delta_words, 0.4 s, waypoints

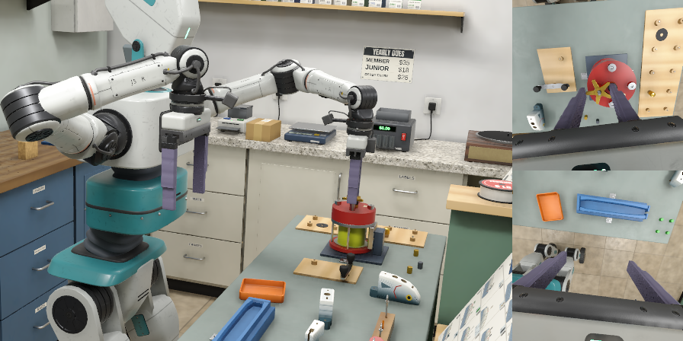R -120 383 1358, 0 100 0, -33 0 -94, 128. L 279 489 1806, 0 100 0, 22 0 97, 50. Base. Camera 654, 1 23 97, 100 -5 0

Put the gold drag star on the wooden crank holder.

R up 1 away 1 tipaway 0 L right 4 up 2 ccw 52 close 6 B500500500
